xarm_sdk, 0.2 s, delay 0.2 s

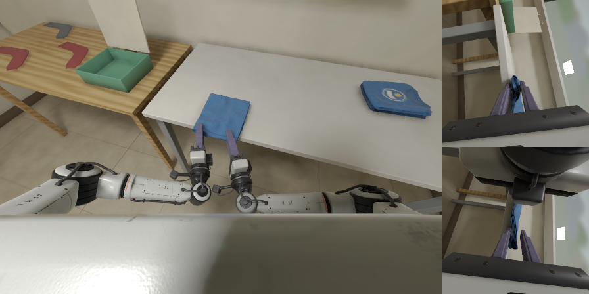R 486 -32 794, 98 19 0, 0 0 100, 27. L 520 83 794, 100 6 0, 0 0 100, 27. Base. Head 0 58. Camera 139 0 1268, 53 0 -85, 0 -100 0
right.set_servo_cartesian([486.0, -31.5, 794.0, 90.2, -0.1, 100.7])
right.set_gripper_position(182)
left.set_servo_cartesian([519.6, 83.2, 794.3, 90.1, -0.2, 93.7])
left.set_gripper_position(181)
base.move(0.0, 0.0, 0.0)
head.move(0.0, 57.9)

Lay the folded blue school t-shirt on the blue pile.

right.set_servo_cartesian([485.7, -31.7, 792.0, 90.2, -0.2, 100.7])
right.set_gripper_position(122)
left.set_servo_cartesian([518.3, 83.2, 792.2, 90.1, -0.2, 93.7])
left.set_gripper_position(115)
base.move(0.1, 0.0, 0.0)
